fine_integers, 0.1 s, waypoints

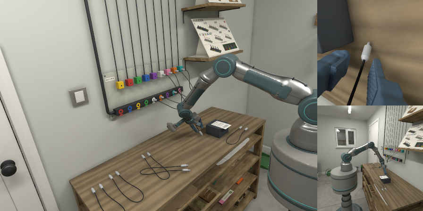R 657 -58 54, 1 -58 -82, 46 73 -51, 30. Base. Camera -28 973 716, 67 -66 -35, -72 -68 -9
65694,-5770,5399,6770,27800,-8779,2975,0,0,0

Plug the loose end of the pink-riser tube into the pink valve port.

65629,-7723,2930,6718,27857,-8709,2975,-4,19,0
